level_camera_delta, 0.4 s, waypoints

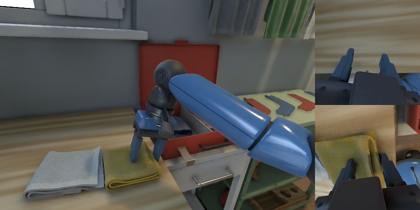R -17 322 384, -23 97 -8, 91 24 33, 54. L -156 222 19, -33 81 49, 95 29 15, 55. Base. Camera 1103, 2 41 91, 100 -5 0

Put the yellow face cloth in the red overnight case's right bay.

R493502498496500509483 L499500501500500500500 B500500500
